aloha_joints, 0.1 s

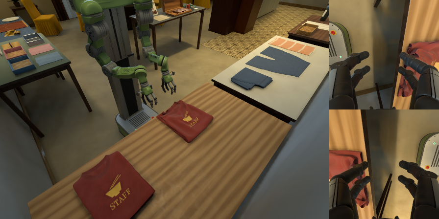R joints -16 -30 51 87 32 -112 -128, 456 -112 864, 30 0 -95, -95 0 -30, 64, tips 19 -40 147, 18 39 147, -18 40 146, -18 -40 146. L joints -18 -31 55 83 30 -110 -127, 457 98 865, 30 0 -95, 95 0 30, 64, tips 18 40 147, 18 -40 146, -18 -40 147, -18 40 147. Torso joints 747. Base. Camera 1178 -640 1694, -51 48 -71, 70 72 -2
[-0.322, -0.540, 0.958, 1.449, 0.524, -1.922, -2.215, 0.51, 0.018, 0.040, 0.147, 0.018, -0.040, 0.146, -0.018, -0.040, 0.147, -0.018, 0.040, 0.147, -0.278, -0.519, 0.890, 1.517, 0.550, -1.946, -2.241, 0.50, 0.019, -0.040, 0.147, 0.018, 0.039, 0.147, -0.018, 0.040, 0.146, -0.018, -0.040, 0.146, 0.747, 0.000, 0.000, 0.000]

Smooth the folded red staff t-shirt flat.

[-0.324, -0.512, 0.898, 1.468, 0.431, -1.782, -2.277, 0.55, 0.018, 0.042, 0.147, 0.018, -0.043, 0.146, -0.018, -0.042, 0.147, -0.018, 0.043, 0.147, -0.283, -0.497, 0.830, 1.538, 0.453, -1.805, -2.304, 0.56, 0.019, -0.042, 0.147, 0.018, 0.042, 0.147, -0.018, 0.043, 0.146, -0.018, -0.043, 0.146, 0.747, 0.000, 0.000, 0.000]
